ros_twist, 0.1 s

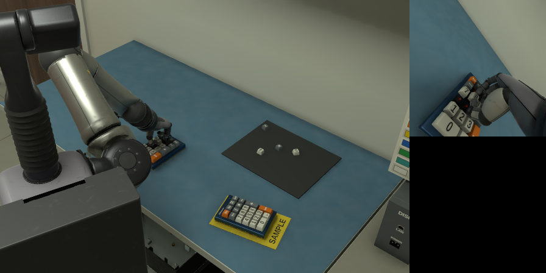R 404 -377 835, 0 0 -100, 35 -94 0, 5, tips 14 26 90, 15 50 92, 6 37 58, -8 34 51. Base. Camera -682 65 1787, 68 -38 -62, -48 -88 1

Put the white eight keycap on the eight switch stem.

twist: {linear: {x: 0.003, y: -0.004, z: -0.021}, angular: {x: 0.00, y: 0.00, z: 0.00}}
gripper: {position: 0.003}
thumb: {thumb_x: 0.000, thumb_y: 0.000, thumb_z: 0.000}
index: {index_x: 0.000, index_y: 0.011, index_z: 0.006}
middle: {middle_x: 0.000, middle_y: 0.000, middle_z: 0.000}
ring: {ring_x: 0.000, ring_y: 0.000, ring_z: 0.000}
cmd_vel: {linear: {x: 0.000, y: 0.000}, angular: {z: 0.00}}
